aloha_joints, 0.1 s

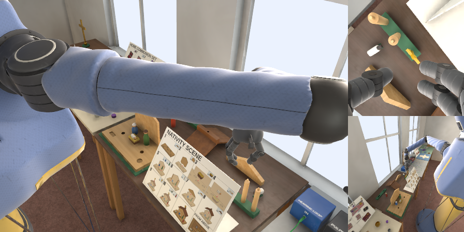R joints 100 71 -123 112 -67 -5 7, 600 -528 231, 0 1 -100, -52 85 1, 36, tips 0 -30 177, 15 28 178, -15 28 178. Torso joints 918. Base. Camera -199 -813 1048, 63 49 -60, 61 -79 -1
[1.752, 1.246, -2.146, 1.950, -1.164, -0.090, 0.120, 0.24, 0.000, -0.030, 0.177, 0.015, 0.028, 0.178, -0.015, 0.028, 0.178, 0.918, 0.000, 0.000, 0.000]

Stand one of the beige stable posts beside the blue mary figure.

[1.736, 1.292, -2.152, 1.919, -1.149, -0.101, 0.046, 0.23, 0.000, -0.030, 0.176, 0.015, 0.029, 0.178, -0.015, 0.029, 0.178, 0.918, 0.000, 0.000, 0.000]
